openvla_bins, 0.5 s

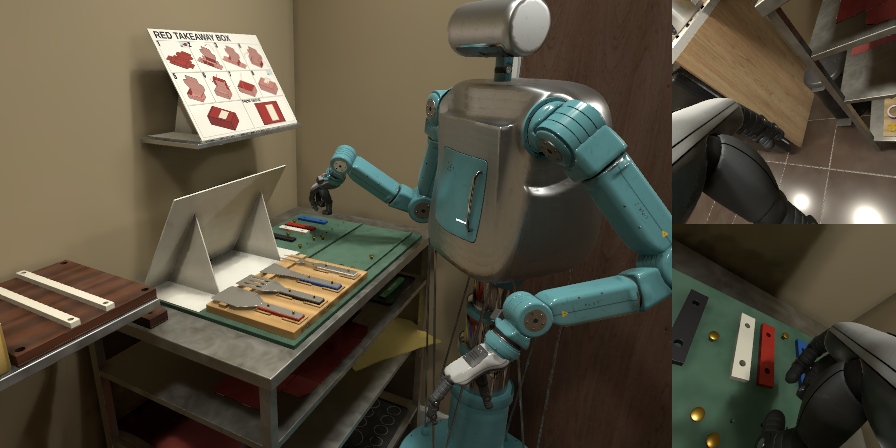R -50 -33 1594, -1 95 32, -56 -27 78, 19, tips 17 23 107, 17 71 107, 7 43 75. L 236 349 922, 0 95 32, 96 -8 25, 96, tips 15 12 123, 21 -106 124, 4 -106 125. Base. Camera 1432, 0 -95 -32

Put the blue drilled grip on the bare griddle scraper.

123 121 154 129 191 163 53 128 128 128 128 128 128 128 128 128 128 128 128 128 128 128 255 128 128 128 128 128 128 128 128 128 128 128 128
